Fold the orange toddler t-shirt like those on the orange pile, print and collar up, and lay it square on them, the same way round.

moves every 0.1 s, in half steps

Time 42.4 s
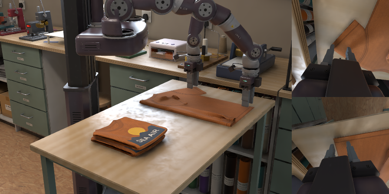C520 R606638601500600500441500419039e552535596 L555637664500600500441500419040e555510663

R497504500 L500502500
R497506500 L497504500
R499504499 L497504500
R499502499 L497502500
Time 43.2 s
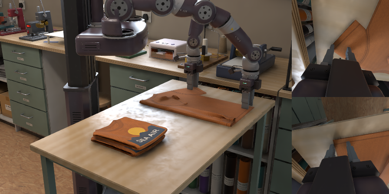C520 R606640601500600500441500419039e552538596 L555639664500600500441500419040e555512663

R497504500 L499502499
R497504500 L499502499
L499504499
R497504500 L500504500
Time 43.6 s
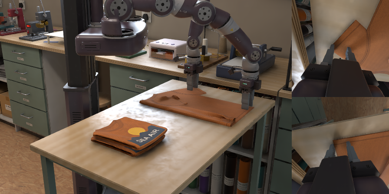C520 R606641601500600500441500419039e552539596 L555640664500600500441500419040e556512663

hold
hold
hold
R496506499 L499504499
R494504497500500500496 L496502496500500500495
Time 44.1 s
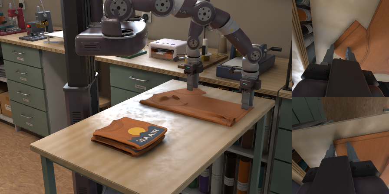C520 R606641601500600500441500419039e552539596 L555640664500600500441500419040e556513663

R494504494 L496502496
R494504494501500501492 L496502496500500500496
R494504494 L494502494
R493504496501500499496 L494502494500500500495
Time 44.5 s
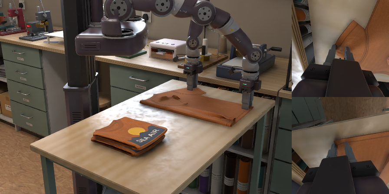C520 R605641600500600500441500419026e552538595 L555640663501600500441500419026e555512662

R493504496 L494502494
R494504494500500500496 L494504494499500501496
R493504493 L494502494
R493504493500500500496 L494502497500502500495
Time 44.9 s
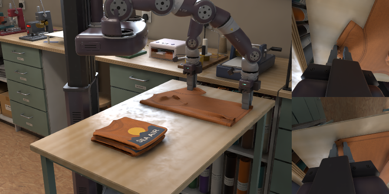C520 R605641600500600500442500419017e552537595 L554640662500600500441500419018e555512661

R491504495 L494502494
R493504496500500500496 L494502494501500501495
R493504493 L494502494
R493504493501502501496 L494504497500500500497
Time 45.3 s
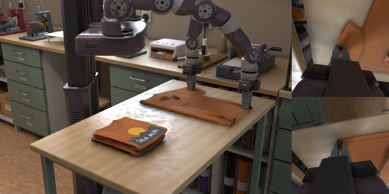C520 R604641599500600500442500419009e552536594 L554640661500600500441500419010e555512660

L494502497
R494504497500500500495 L494502497499500501495
R494504497500500500495 L497504497499500501495
R494506497500500500500
